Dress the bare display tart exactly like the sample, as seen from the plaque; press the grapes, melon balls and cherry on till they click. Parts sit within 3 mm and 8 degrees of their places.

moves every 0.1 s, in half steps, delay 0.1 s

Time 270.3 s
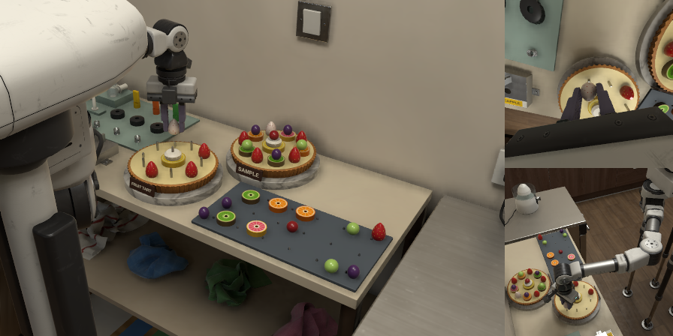C531 R456662561500600500600500495027e402604489

R500536500
R500530500
R500520500
R501514498
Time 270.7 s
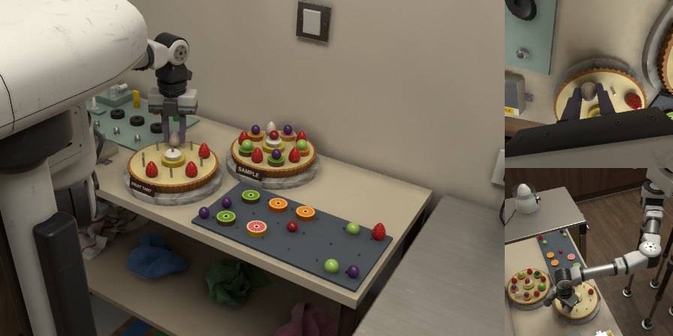C531 R457670561500600500600500495027e402607489

hold
hold
R500500500
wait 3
R500500500500500500510
R500500500500500500508
hold
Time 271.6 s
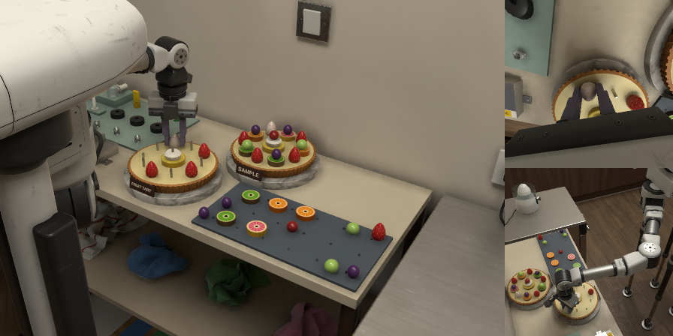C531 R457672561500600500600500495027e402608489

hold
hold
hold
R500494500
